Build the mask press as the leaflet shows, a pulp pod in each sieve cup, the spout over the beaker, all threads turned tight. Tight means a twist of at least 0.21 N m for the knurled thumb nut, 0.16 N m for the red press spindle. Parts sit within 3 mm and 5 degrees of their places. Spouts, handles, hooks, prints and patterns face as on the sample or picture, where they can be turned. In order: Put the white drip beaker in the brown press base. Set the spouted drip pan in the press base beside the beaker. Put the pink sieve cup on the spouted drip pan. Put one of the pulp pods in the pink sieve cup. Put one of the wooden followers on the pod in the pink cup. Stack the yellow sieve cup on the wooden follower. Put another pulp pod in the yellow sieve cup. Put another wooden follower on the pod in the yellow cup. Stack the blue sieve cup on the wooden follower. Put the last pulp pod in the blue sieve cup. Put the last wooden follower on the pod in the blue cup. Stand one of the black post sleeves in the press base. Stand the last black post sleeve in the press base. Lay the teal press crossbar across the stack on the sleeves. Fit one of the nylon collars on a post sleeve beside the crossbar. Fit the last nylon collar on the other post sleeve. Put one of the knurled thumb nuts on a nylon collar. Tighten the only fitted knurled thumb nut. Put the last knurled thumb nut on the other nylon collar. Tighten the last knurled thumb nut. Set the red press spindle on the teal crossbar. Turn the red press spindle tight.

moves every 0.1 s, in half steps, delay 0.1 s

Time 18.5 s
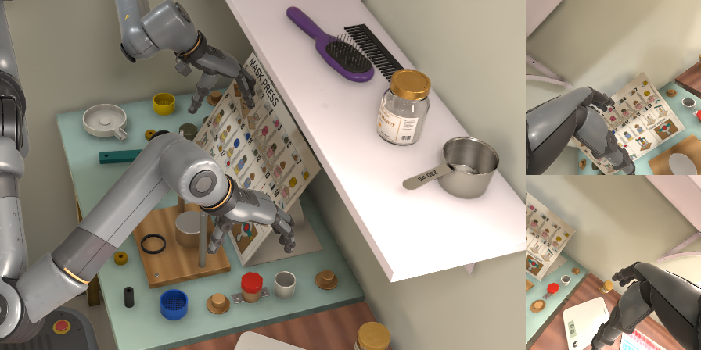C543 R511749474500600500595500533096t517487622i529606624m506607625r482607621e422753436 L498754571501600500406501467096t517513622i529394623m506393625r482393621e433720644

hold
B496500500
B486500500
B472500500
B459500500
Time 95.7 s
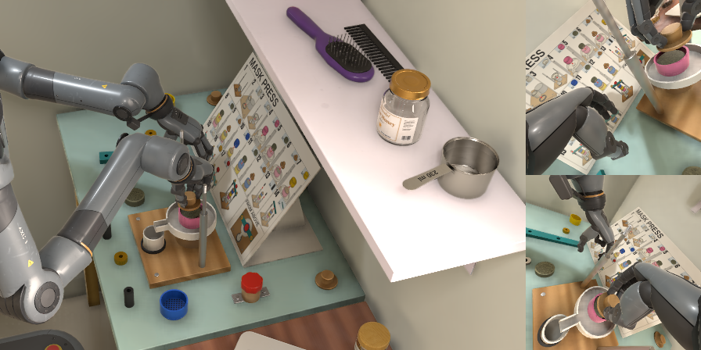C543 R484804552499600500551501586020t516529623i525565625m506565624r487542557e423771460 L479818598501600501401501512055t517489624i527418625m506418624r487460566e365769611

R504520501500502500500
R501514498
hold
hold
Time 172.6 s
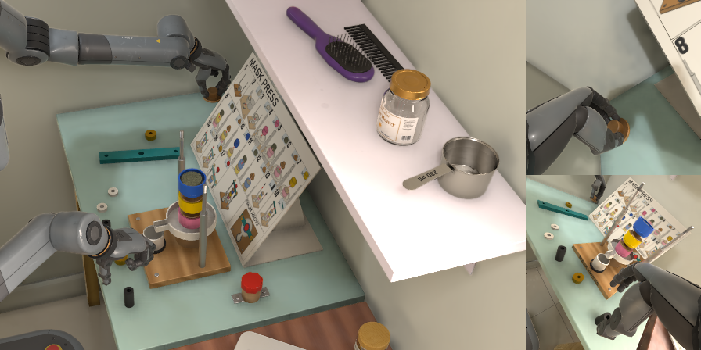C543 R454819514500600499573500569068t516504624i527589625m506589625r487540567e390752423 L492820672502600501412502452020t517472623i525436625m506435624r487459560e390760623

L490422427r500499498
L489422425499504502500
L490424423
L492424424497504501500r500499499
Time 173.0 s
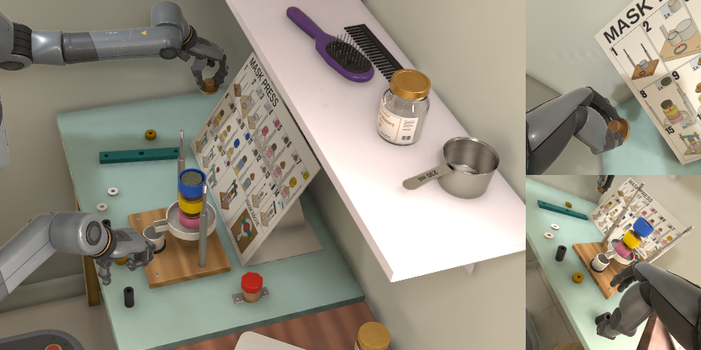C543 R454819514500600499573500569068t516504624i527589625m506589625r487540567e391752423 L490803656501600502411502455020t517472623i525436625m506435624r487459558e381763622

L493424422e490502498
L493424422499504502500
L493424422499504502500
L493422422499504502500
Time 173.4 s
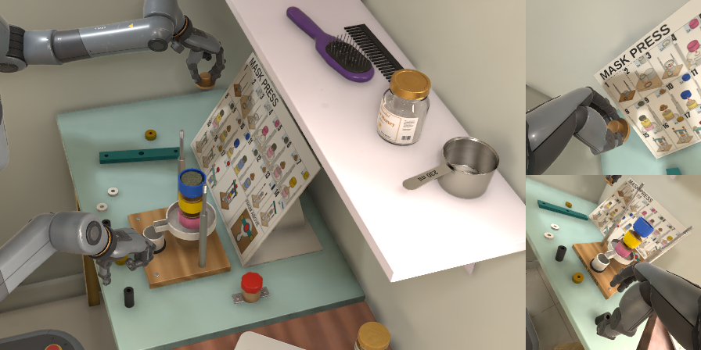C543 R454819514500600499573500569068t516504624i527589625m506589625r487540567e391752423 L488787640501600501410502457020t517472623i525436625m506435624r486458557e378764621

L493422422500504500500
L493424422498504499500
L493426422497504501500
L493428422499504502500
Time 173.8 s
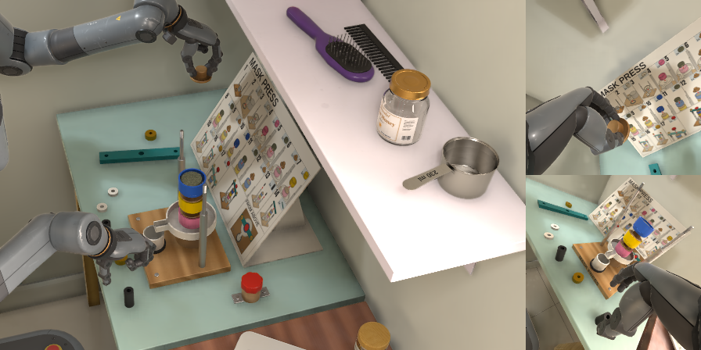C543 R454819514500600499573500569068t516504624i527589625m506589625r487540567e391752423 L486770623502600501409502459020t517472623i525436625m506435624r486458557e381764619

L493438420499506502500
L495452416
L497468415499504502500
L498482413500504500500
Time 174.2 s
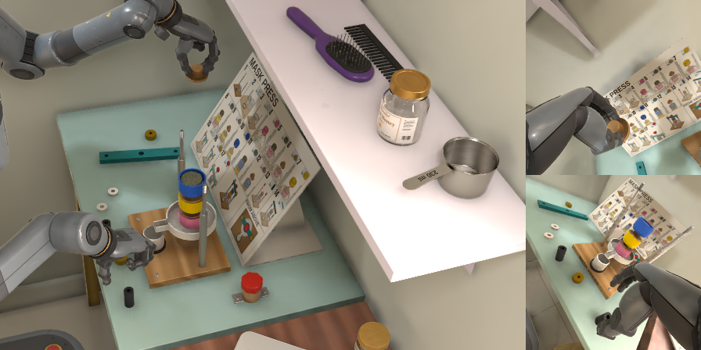C543 R454819514500600499573500569068t516504624i527589625m506589625r487540567e390752423 L484759608501600501408501462020t517472623i525436625m506435624r486458557e389764616

L500500409500504500500
L502514408500504500500
L503528406499504502500
L504540403497504501500
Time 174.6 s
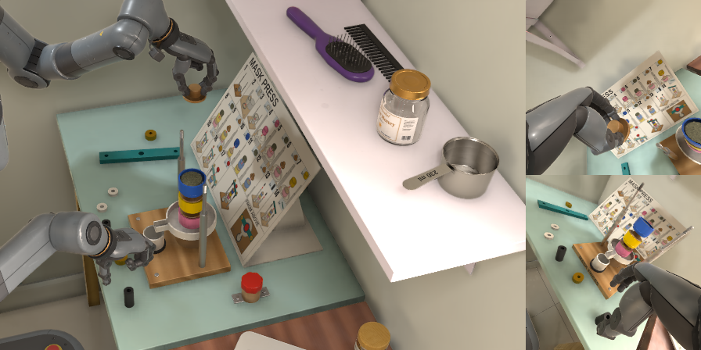C543 R454819514500600499573500569068t516504624i527589625m506589625r487540567e390752423 L484758589501600501407502464020t517472623i525436625m506435624r486458557e395765610

L505546401498504499500e508510469
L504546405498504499500e507508471
L502544415500504500500
L504540426e510500480
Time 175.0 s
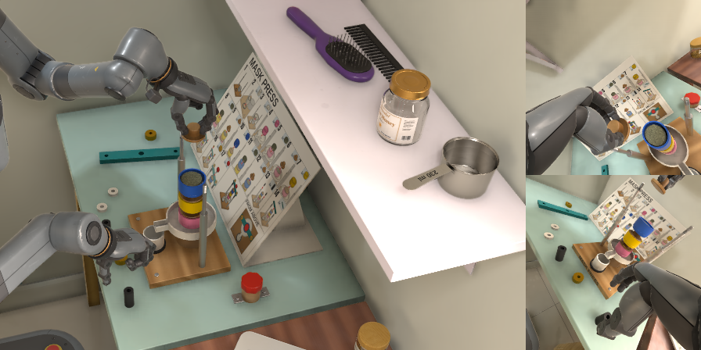C543 R454819514500600499573500569068t516504624i527589625m506589625r487540567e390752423 L485769565501600500405501467020t517472623i525436625m506435624r486458557e397767603

L502534451e507498494
L502528473498502499500
L501524487
L499522493
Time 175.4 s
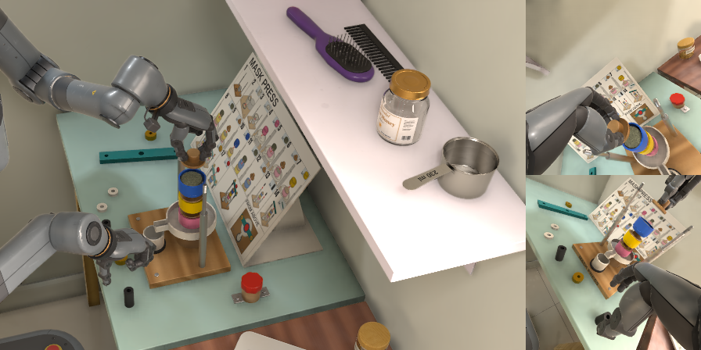C543 R454819514500600500573500569068t516504624i527589625m506589625r487540567e390752423 L486775556501600501405501468020t517472623i525436625m506435624r486458557e398767600

L498522495
L500524496
L501524498
L500524500
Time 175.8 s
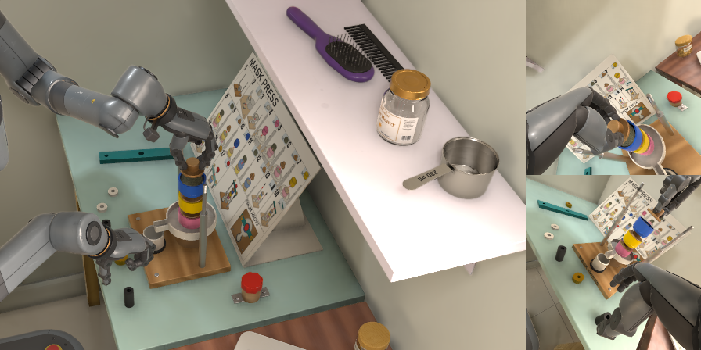C543 R454819514500600500573500569068t516504624i527589625m506589625r487540567e390752423 L486781555501600500405501469020t517472623i525436625m506435624r486458557e396768600

hold
L500504500
hold
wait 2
L500502500499500502500
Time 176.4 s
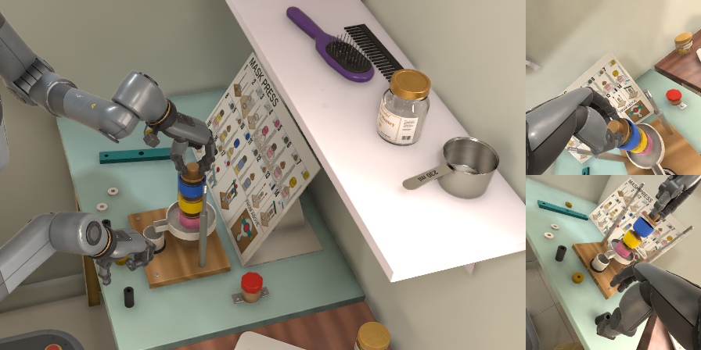C543 R454819514500600500573500569068t516504624i527589625m506589625r487540567e390752423 L486784555501600500405501469020t517472623i525436625m506435624r486458557e395768600

L500506500497500503500
L500508500
L500508500497500501500
L500506500
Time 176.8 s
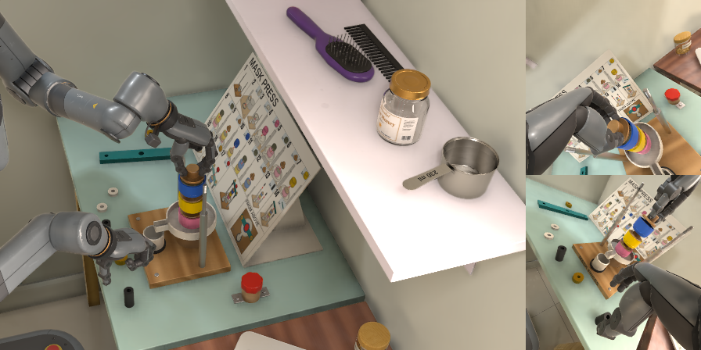C543 R454819514500600499573500569068t516504624i527589625m506589625r487540567e390752423 L486785555500600499405499469020t517472623i525436625m506435624r486458557e395769600

L500508500
L500508500
L500508500t501484496
hold
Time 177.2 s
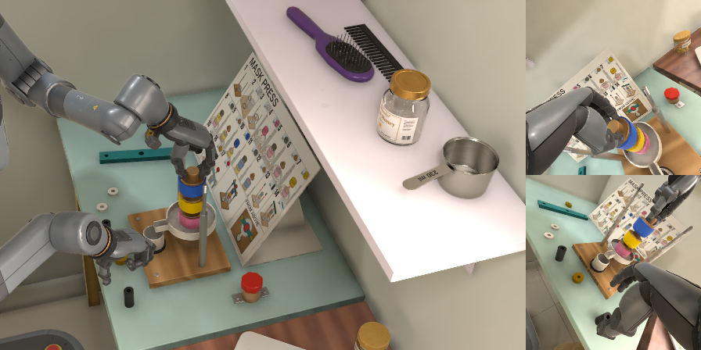C543 R454819514500600499573500569068t516504624i527589625m506589625r487540567e390752423 L486786555499600498405499469020t517472623i525436625m506435624r486458557e394769600

hold
hold
Lt501488497i500506498m500506498
Lt500497499i500502499m500502499
Lt500501500i500499500m500499500
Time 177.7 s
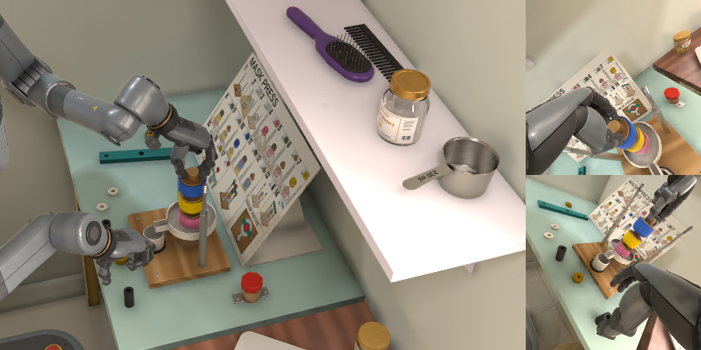C543 R454819514500600500573500569068t516504624i527589625m506589625r487540567e390752423 L486787555500600498405499469020t516472623i525436624m506435624r486458557e394769600

Lt500501500i500498500m500498500
Lt500501500i500498500m500498500
Lt500502500i500497500m500497500
Lt500506500i501493500m500494500r500501502
Lr500501505
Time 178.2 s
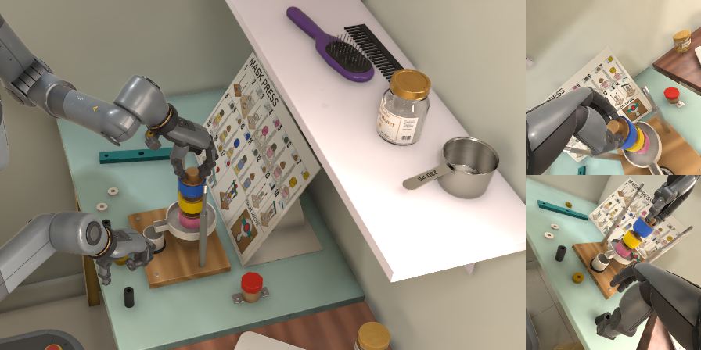C543 R454819514500600500573500569068t516504624i527589625m506589625r487540567e390752423 L486787555499600498405499469026t516475623i525434624m506433624r486458557e394769600

Lt501503500r500501505
Li500498500m500497500r500501506
L500496500r500501505
L498478499503500499500r500501504
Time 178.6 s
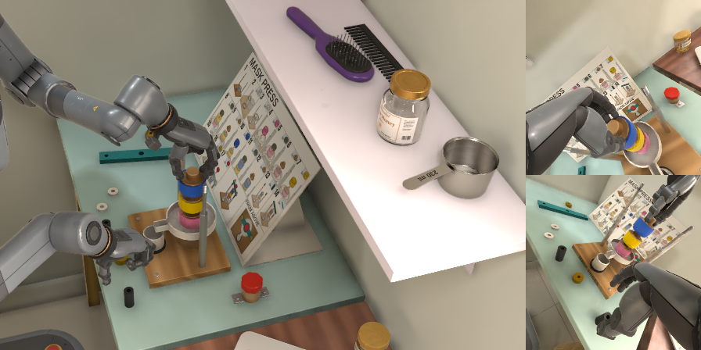C543 R454819514500600500573500569068t516504624i527589625m506589625r487540567e390752423 L486787555499600498405499469036t517480623i526428624m506427624r487459562e394769600

L492460499503500497500m500500501
L464456499m500501500r500500501
L434468497503500499500m500501500e471508512
L415496498e449512520
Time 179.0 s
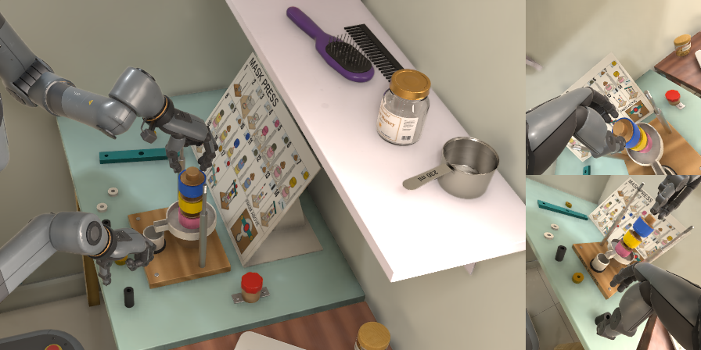C543 R454819514500600500573500569068t516504624i527589625m506589625r487540567e390752423 L483780554501600500405501469036t517479623i526427624m506426625r487460566e394769599

L411526501e430512524
L418558502
L428578503
L433588506
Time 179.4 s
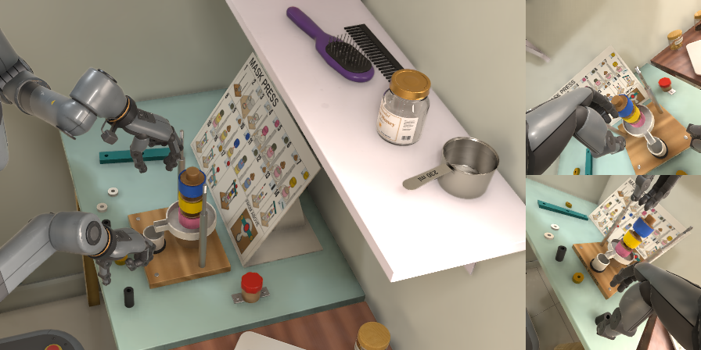C543 R454819514500600500573500569068t516504624i527589625m506589625r487540567e391752423 L465785554501600501405501469036t517479623i526427624m506427624r487460566e380771604

L432590507
L432590507e425486531
L433588506e435482528
L438586505e442482522
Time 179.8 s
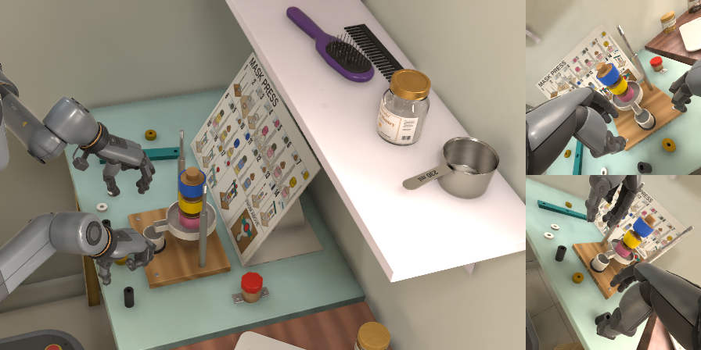C543 R454819514500600500573500569068t516504624i527589625m506589625r487540567e391752423 L450804556501600501405501469036t517479623i526427624m506427624r487460566e362770611

L445580504e452484513
L464566503e472490506
L484546502
L496524500
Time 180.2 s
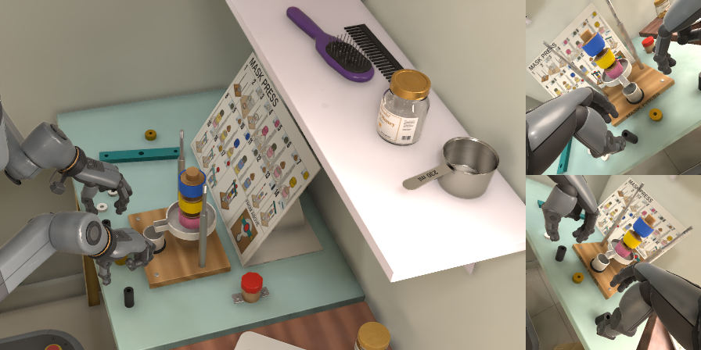C543 R454819514500600499573500569068t516504624i527589625m506589625r487540567e391752423 L439821557501600501405501469036t517479623i526427624m506427624r487460566e352767614

hold
hold
hold
hold
L500510500t500497500i500503500m500503500
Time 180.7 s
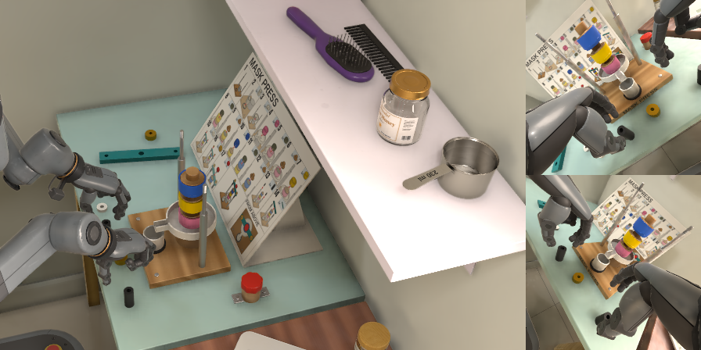C543 R454819514500600499573500569068t516504624i527589625m506589625r487540567e390752423 L438824557500600500405501469036t517479623i526427624m506427624r487460566e352767614

L500522500i500501500m500501500
L500528500t500491499i500504500m500504499r500500498
L500528500t499500500i500499500m500501500r500500501
L500528500t500494499i500503500m500504499r500500499
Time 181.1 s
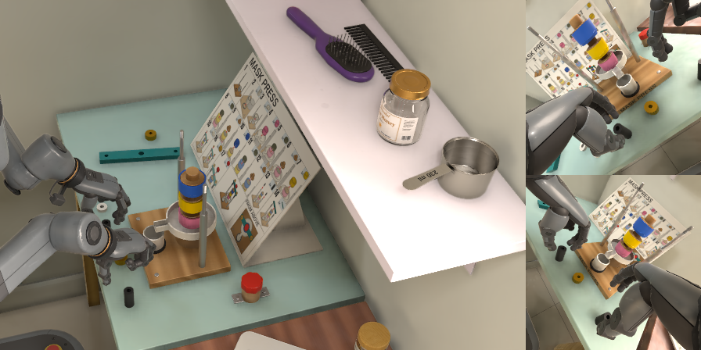C543 R454819514500600499573500569068t516504624i527589625m506589625r487540567e390752423 L438829557500600500405500469028t517474623i526430624m506430624r487460565e352767613

L500524500t500502501i500500501m500500501r500500501
L500514500t500496500i500503500m500501500
Lt500503501i500499500m500499501r500500501
Li500500499
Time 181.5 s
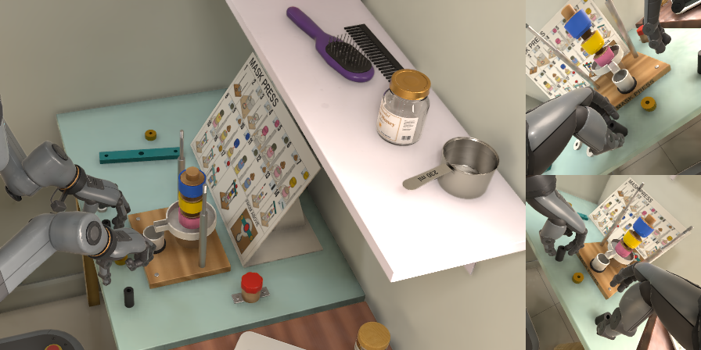C543 R454819514500600499573500569068t516504624i527589625m506589625r487540567e390752423 L438833557500600500405500469026t517473623i526431625m506431624r487460566e352767612

L500500500i500499500
Lt500497500i500503500m500503500
Lt500494500i499508501m500509500
Li499510500m500506500
Lt500495500i499506500m500506500
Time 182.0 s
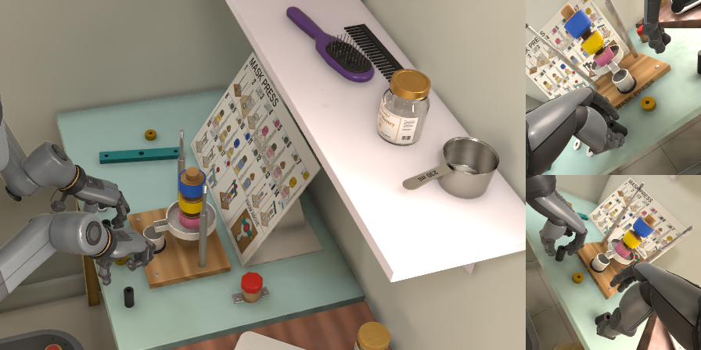C543 R454819514500600499573500569068t516504624i527589625m506589625r487540567e390752423 L438833557500600500405500469023t517473624i525433625m506433625r487460567e352767612

Lt500495500i500504500m500504500
Lt500496499i500503499m500503499
Lt501490497i499507498m500504498r500500497
hold
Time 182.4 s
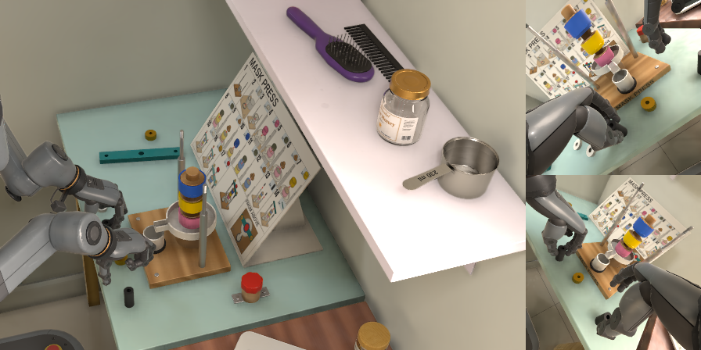C543 R454819514500600500573500569068t516504624i527589625m506589625r487540567e390752423 L438833557500600500405500469014t517469624i525438625m506439625r487460567e352767612

L500498500t501490497m500503498r500500497
L500480500t501489496i499508497m500504498r500500497
L504458501r500500497e503496510
L520434504500502500500t502487496i499510497m500506498r500500497e514498512
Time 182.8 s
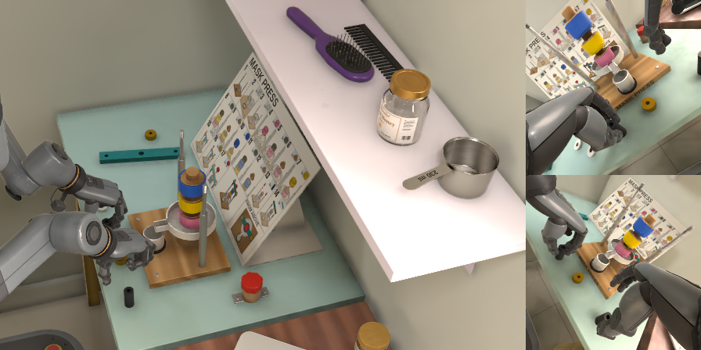C543 R454819514500600499573500569068t516504624i527589625m506589625r487540567e390752423 L438831557500600500405500469011t517467623i525439625m506440624r487460563e352767612

L540418507500504500500t502485496i499510497m500507498r500500497e529502509
L553408508500506500500t502484495i499511497e539504505
L557406508r500499497e549506502
L557404508500504500500t502486496i499509497m500505498
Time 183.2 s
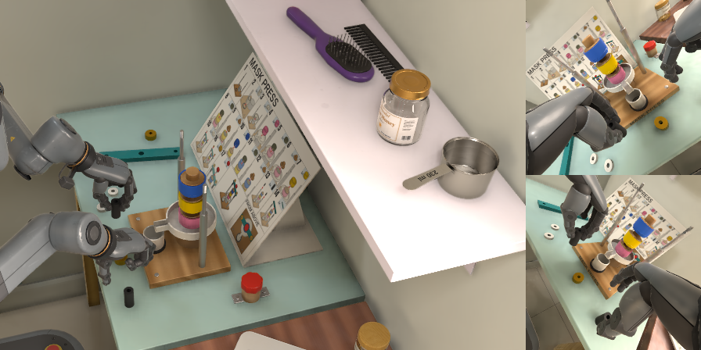C543 R454819514500600500573500569068t516504624i527589625m506589625r487540567e390752423 L444817558501600500404501471010t516467623i525440625m506441624r487460560e357767614

L557404508500506500500t502488496
L559404508502506501500t502489497i499508497m500504498r500499499
L558404510502506501500t502490498i499507498m500503499e576500494
L558406510500506500500t502491498r500499499e579494495
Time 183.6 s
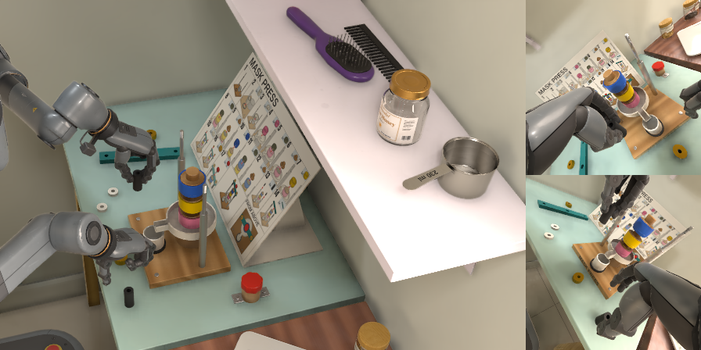C543 R454819514500600499573500569068t516504624i527589625m506589625r487540567e390752423 L458794560501600501403501475011t517468623i525440625m506441624r487459557e370769613

L557406514500506500500i500506498m500502499r500499499e578490494
L554412526500506500500t501492498e569486500
L551420540500508500500t501493498i500505498m500501499
L543432554501508498500t501494498r500500501
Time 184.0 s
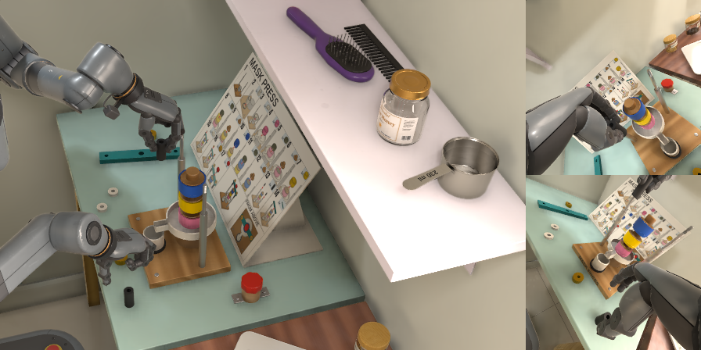C543 R454819514500600500573500569068t516504624i527589625m506589625r487540567e390752423 L470774563500600501402501479011t517468624i525440625m506441624r486457556e386767613

L535446557501508498500
L522470543500506500500t501491497i499507498m500503499
L512494524500504500500t501487496i499509497m500504498
L505512509t502483495i499511497m500506498
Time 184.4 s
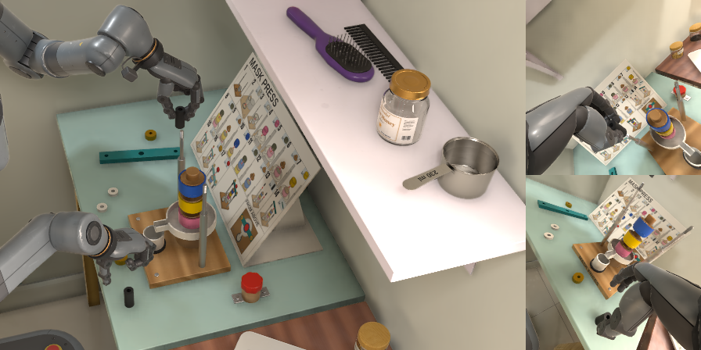C543 R454819514500600500573500569068t516504624i527589625m506589625r487540567e390752423 L478763573501600501401501484012t517468623i525440625m506441624r486457557e392763616

L501518503t501488496i499509497m500504498r500500499
L500514500
Lt501489497i499508497m500504499
Lt502489497m500503499
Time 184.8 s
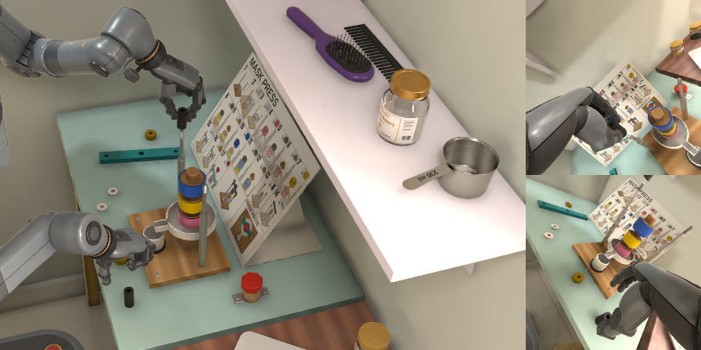C543 R454819514500600500573500569068t516504624i527589625m506589625r487540567e390752423 L479765575501600501401501485011t517467623i525440625m506441624r486457556e390763617

Lt502488497
hold
Lt502489497
hold
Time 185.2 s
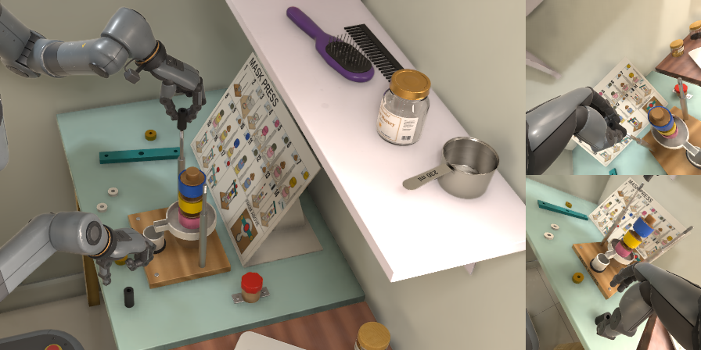C543 R454819514500600499573500569068t516504624i527589625m506589625r487540567e390752423 L479765575501600501401501485011t517468623i525440625m506441624r486457556e390763617

hold
L497502501499500497500t501490497i499507498
L497504501495500496500m500502499
L498506499495500496500t501491497
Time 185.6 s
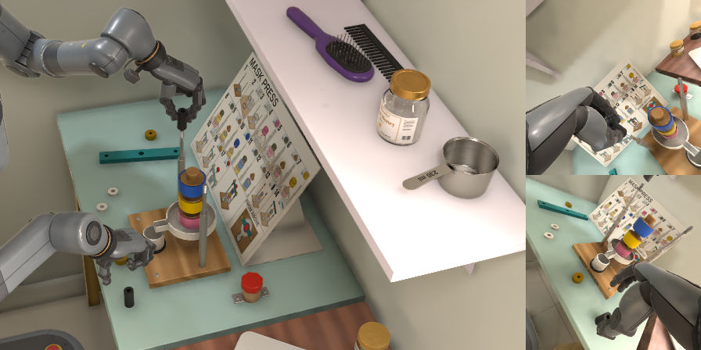C543 R454819514500600499573500569068t516504624i527589625m506589625r487540567e390752423 L478765575502600500401502485011t517468623i525440625m506441624r486457556e389763617

L498506499497500497500
L498508499499500497500
L500510500
L500510500t502489497i499508497m500504499
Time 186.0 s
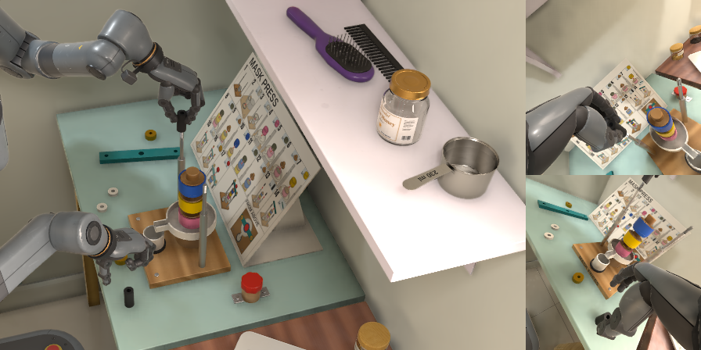C543 R454819514500600499573500569068t516504624i527589625m506589625r487540567e390752423 L478767575504600498401504485011t517468623i525440625m506441624r486457556e386764617

L500508500t502488497i499509497
L500506500
hold
hold
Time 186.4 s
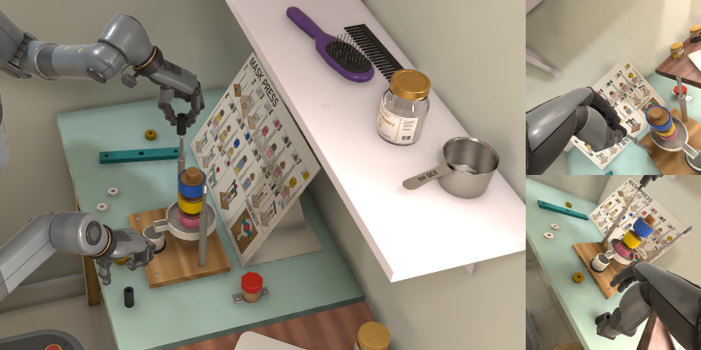C543 R454819514500600499573500569068t516504624i527589625m506589625r487540567e390752423 L478769575504600498401504485011t517468623i525440625m506441624r486457556e385765617

Lt501490497i499508497m500503499
Lt501491498i499507498m500502499
L500506500
L500512500501500498500t501492498
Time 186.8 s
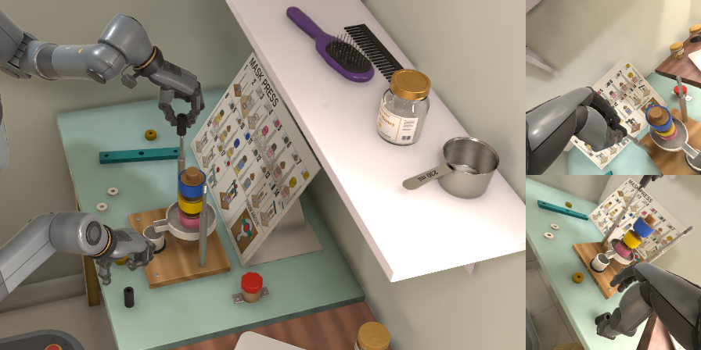C543 R454819514500600499573500569068t516504624i527589625m506589625r487540567e390752423 L478769575504600498401504485011t517468623i525440625m506441625r486457556e385765617

L499516502
L499514502t501493498i500506498m500501500
L502510501
L502506501
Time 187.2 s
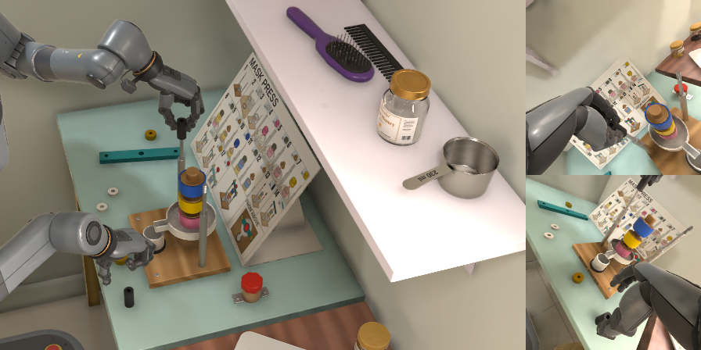C543 R454819514500600500573500569068t516504624i527589625m506589625r487540567e390752423 L478772575505600498401504485011t517468624i525440625m506441625r486457556e383765617

L500504500t501494498r500500501
L497502501
L498502499
L499504497t501492498m500502499
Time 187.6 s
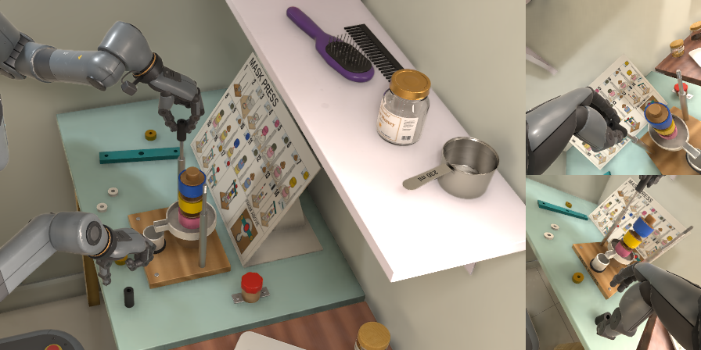C543 R454819514500600500573500569068t516504624i527589625m506589625r487540567e390752423 L478773575505600498401505485012t517468623i525440625m506441625r486457557e383765617

L501514498t501490498i499507498
L500528500t501489497
L500542500r500500499
L500548500t501491498
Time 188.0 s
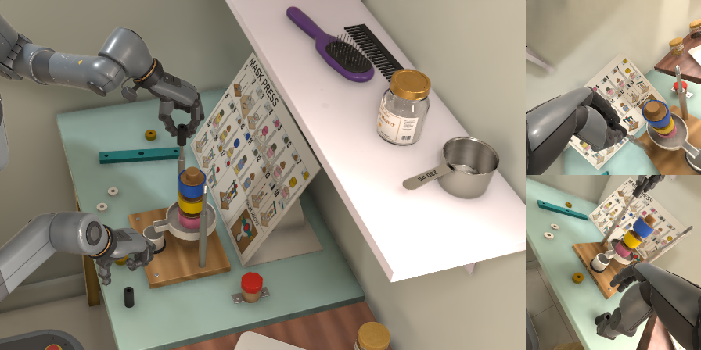C543 R454819514500600500573500569068t516504624i527589625m506589625r487540567e390752423 L478776575505600498401504485011t517468623i525440625m506441625r486457557e381765617

L500544500
L500536500t502493498
L500524500i500507498
L500516500t501494498i500506498m500502499
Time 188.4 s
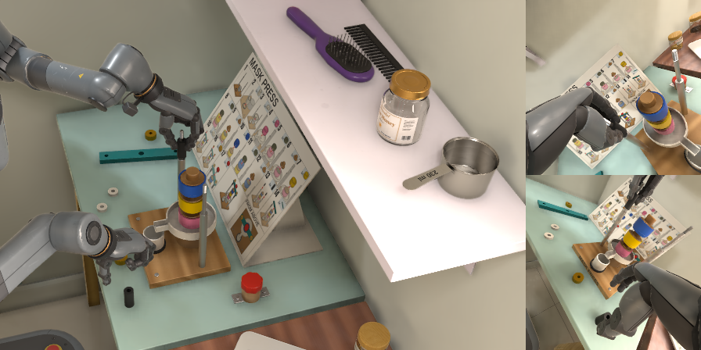C543 R454819514500600499573500569068t516504624i527589625m506589625r487540567e390752423 L478786575505600498401504485011t517468623i525440625m506440625r486457556e377766616

Lm500501500r500500501
hold
Lt501490497i499507497m500502499
hold
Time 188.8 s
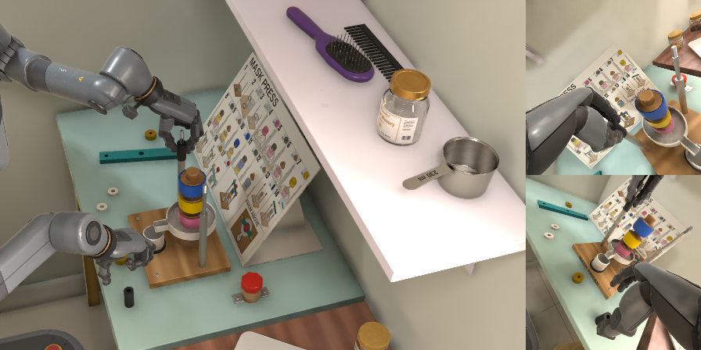C543 R454819514500600499573500569068t516504624i527589625m506589625r487540567e390752423 L478787575505600498401505485011t517468623i525440625m506441624r486457557e377767616

R500498500t500502500i500498500m500497500 Lt501492498i500505498m500502499
R501488498t500508500i499492500m500492500 Lt500498500i500502500m500501500
R503484493500496500500t500511500i499489500m500488500 Lt500501500i500500501m500499500
R510502480500490500500t500511500i499489500m500488500 Lt500502500i500499500m500498500
R516524470500486500500t500510500i499488500m500488500 L500502500t500502500i500498500m500497500
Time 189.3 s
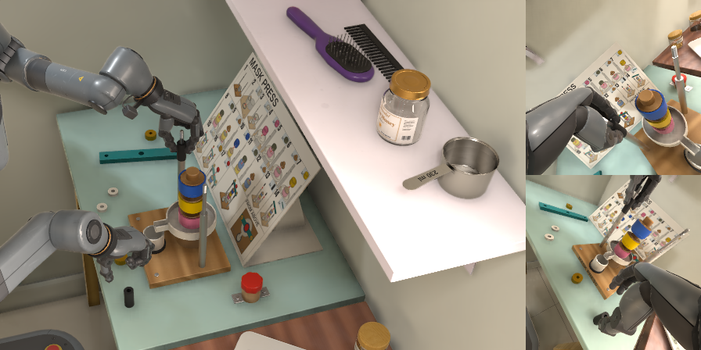C543 R454817513501600500571500570052t516512624i527580625m506580625r487540567e391751422 L478787575505600498401505485013t516469623i525439626m506440625r486457557e377767616

R512534475499488502500t500509500i500495500m500495500 Lt500503500i500497499m500497500
R507530488t500508500i499494500m500495500 L500498500t500506500i501493500m500493500r500501501
R501518498t501501499m500497499 L500482500502500501500i501493500m500493500r500501505
Rt501504499i499494499m500494499r500500498 L499466504503500503500t500503500r500501505
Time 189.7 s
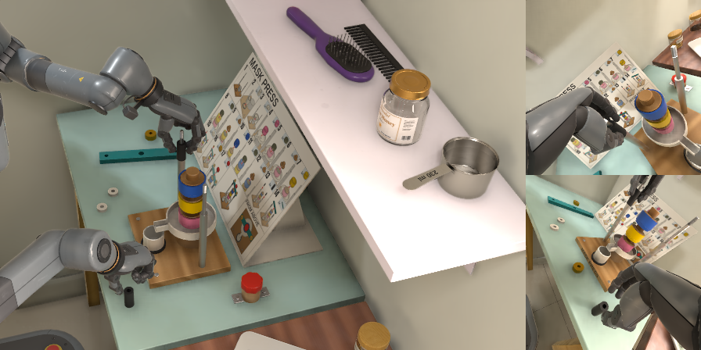C543 R457823509500600499566501575033t516522624i526572625m506572625r487540567e396748419 L478787575505600498401504485023t516473623i525435625m506435624r487458558e377767616

Rt501500500i500499500m500499500r500500501 L499466513502496505500r500501505e524492510
Rt500505500i500498500m500499500r500500499 L500480526501492507500r500501505e514492512
Rt500500501i500501500m500502500r500500501 L499516547502486505500r500501504
Rt499501500i500501500m500501500 L493550562502482501500
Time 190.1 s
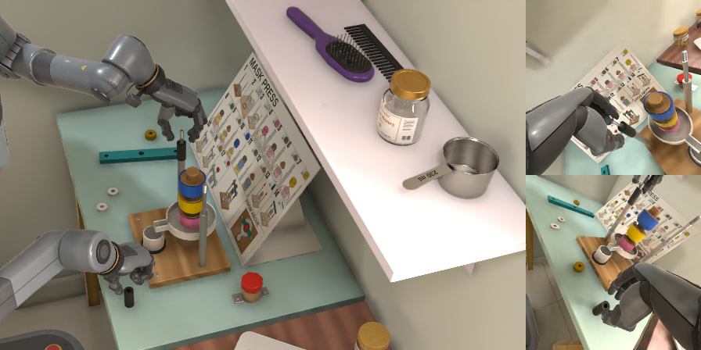C543 R457824509500600499566501575028t517524623i525569625m506569624r487540566e396748419 L478782579501600500402501481028t516475623i526431625m506431625r487459564e380765618

L479572558500484500500
L467578545500488500500r500500501
L461582534500492500500
R501500498 L460584525
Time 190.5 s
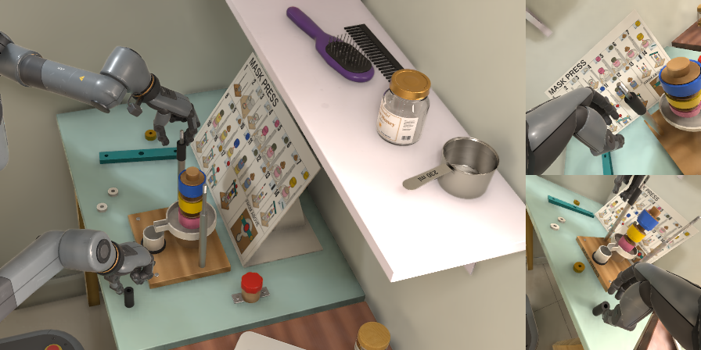C543 R456824509500600499566501575028t516524623i526570625m506570624r487540567e396748419 L473797590500600500404500471028t516475623i526431625m506431625r487460566e369766619

L467584519501496498500
L478580513
L490564504
L497546501e499502497
